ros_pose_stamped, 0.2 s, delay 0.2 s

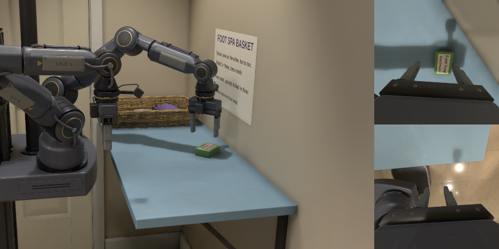R 180 -361 142, 0 0 -100, 0 -100 0, 36. L 559 -72 79, 5 6 -100, 68 -73 -1, 84. Base. Camera 49 -1615 538, 27 93 -26, 96 -27 4
right_pose: {position: {x: 0.1802, y: -0.3611, z: 0.1420}, orientation: {x: -1.000, y: 0.001, z: 0.001, w: 0.002}}
right_gripper: {position: 0.0357}
left_pose: {position: {x: 0.5588, y: -0.0717, z: 0.0792}, orientation: {x: -0.929, y: -0.367, z: -0.035, w: 0.020}}
left_gripper: {position: 0.0840}
base: {forward: 0.0000, left: 0.0000, turn_left: 0.000}

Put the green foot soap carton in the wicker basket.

right_pose: {position: {x: 0.1800, y: -0.3605, z: 0.1422}, orientation: {x: -1.000, y: 0.001, z: 0.000, w: 0.002}}
left_pose: {position: {x: 0.5650, y: -0.0978, z: 0.0739}, orientation: {x: -0.922, y: -0.385, z: -0.037, w: 0.017}}
